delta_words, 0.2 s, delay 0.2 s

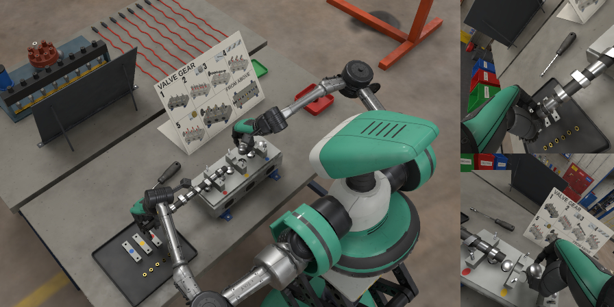R 16 1222 956, -7 99 -7, -69 0 72, 15, tips 15 25 124, 15 65 125, 7 45 62, -10 43 56, -22 41 51. L -259 1273 700, 4 97 -25, 66 -21 -72, 2, tips 15 -34 124, 16 -58 126, 7 -45 63, -10 -43 56, -22 -42 51. Base. Camera 1404, -1 80 61, 100 2 0

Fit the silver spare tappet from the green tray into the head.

R right 1 down 5 away 1 tipaway 0 close 15t501511497i502488497m500499501r500500500l500500500 L right 1 up 3 tipaway 0 close 2t506470486i506530485m500500500r500501500l500500500 B500500500
